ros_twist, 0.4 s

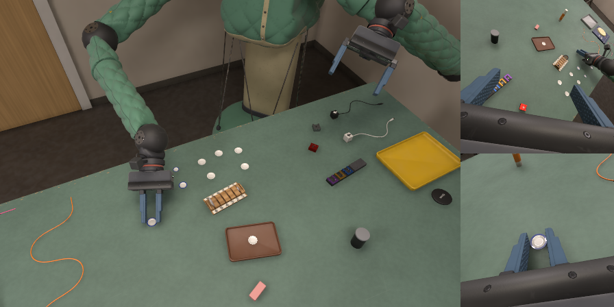R 1023 80 15, 77 40 -50, 46 -89 0, 26. L 579 442 266, 81 -14 -57, -1 -98 22, 110. Camera 1319 444 766, -59 -28 -76, -42 91 0

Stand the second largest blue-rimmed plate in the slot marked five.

right_twist: {linear: {x: -0.021, y: 0.026, z: 0.060}, angular: {x: -0.38, y: -0.03, z: 0.15}}
right_gripper: {position: 0.024}
left_twist: {linear: {x: 0.000, y: 0.000, z: 0.000}, angular: {x: 0.00, y: 0.00, z: 0.00}}
left_gripper: {position: 0.110}
